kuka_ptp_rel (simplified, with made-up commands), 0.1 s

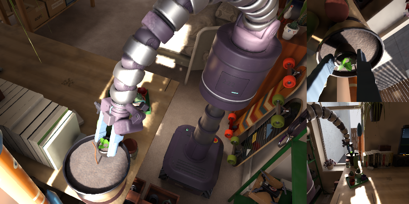R joints 28 21 5 17 15 11 -21, 662 -342 217, 37 -2 -93, 44 88 16, 64. Torso joints 424. Camera 990 -123 940, -63 -18 -75, -37 93 9

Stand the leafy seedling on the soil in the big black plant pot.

GRIP(78.9)
